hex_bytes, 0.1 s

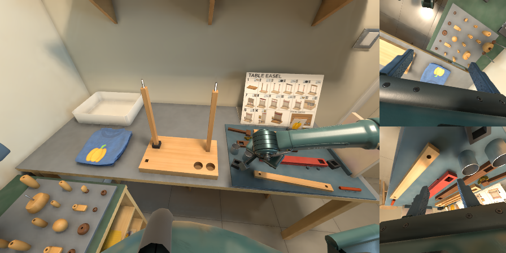R 295 474 346, 41 84 36, -66 0 75, 56. L -341 165 122, 0 100 0, -99 0 -17, 110. Base. Camera 574, 0 66 75, 100 0 0

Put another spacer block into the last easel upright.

74F72B8768657E78747DD800800800800800800000800800800
